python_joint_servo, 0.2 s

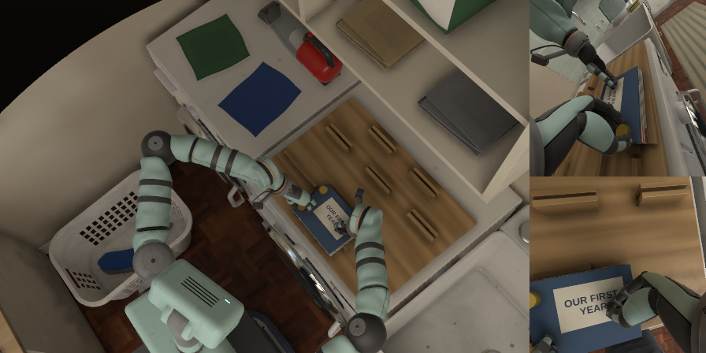R joints 114 30 -100 66 -75 82 -96, 553 64 911, -41 66 -62, 33 -53 -78, 0, tips 13 32 103, 18 40 105, 4 36 103. L joints 96 79 -84 116 106 -49 18, 509 180 913, 0 1 -100, -59 81 1, 17, tips 15 -24 104, 20 -54 105, 5 -55 105. Torso joints 171. Base. Camera 277 -300 2485, 12 37 -92, 79 -60 -13
right.servo_j([1.994, 0.522, -1.746, 1.145, -1.308, 1.425, -1.678])
right.gripper.move(0.000)
right.move_thumb(0.013, 0.032, 0.103)
right.move_index(0.018, 0.040, 0.105)
right.move_middle(0.004, 0.036, 0.103)
left.servo_j([1.682, 1.374, -1.466, 2.020, 1.851, -0.860, 0.309])
left.gripper.move(0.017)
left.move_thumb(0.015, -0.024, 0.104)
left.move_index(0.020, -0.054, 0.105)
left.move_middle(0.005, -0.055, 0.105)
torso.move(0.171)
base.move(0.000, 0.000, 0.000)

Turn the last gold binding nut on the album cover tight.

right.servo_j([1.985, 0.519, -1.743, 1.138, -1.305, 1.422, -1.685])
right.move_thumb(0.012, 0.034, 0.102)
right.move_index(0.018, 0.039, 0.105)
right.move_middle(0.003, 0.041, 0.105)
left.servo_j([1.587, 1.299, -1.341, 1.818, 2.333, -1.056, -0.395])
left.gripper.move(0.003)
left.move_thumb(0.013, -0.037, 0.100)
left.move_index(0.019, -0.048, 0.104)
left.move_middle(0.005, -0.049, 0.103)
